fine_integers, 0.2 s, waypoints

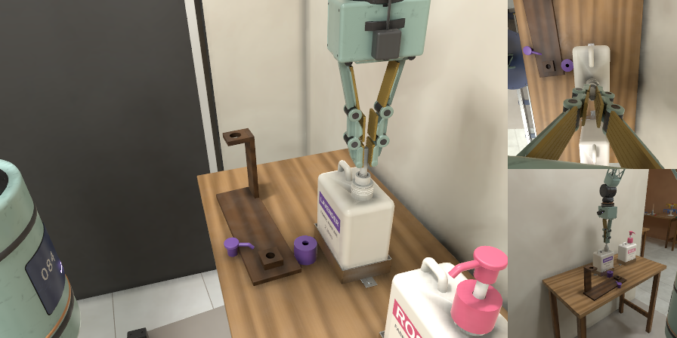R 700 -67 253, 0 0 -100, 99 -17 0, 10. Camera 408 -598 578, 16 84 -51, 97 -23 -7
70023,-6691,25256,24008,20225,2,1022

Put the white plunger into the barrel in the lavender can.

70024,-6697,23321,23992,20210,18,30
